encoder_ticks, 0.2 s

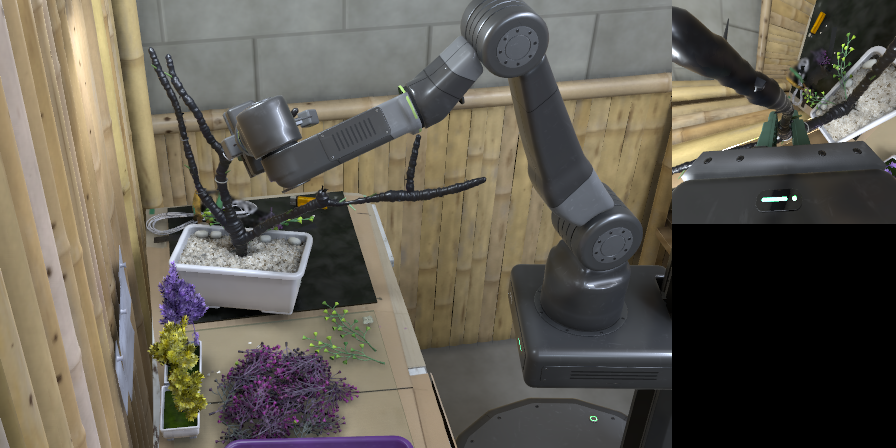R joints -16 35 75 -54 73 1, 666 -47 1068, 29 -73 -62, -41 49 -77, 17. Torso joints 371. Base. Camera 475 1307 1906, 2 -81 -59, -100 -2 0
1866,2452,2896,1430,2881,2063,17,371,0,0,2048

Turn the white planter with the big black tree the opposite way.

1876,2412,2953,1405,2802,2040,0,372,0,0,2048
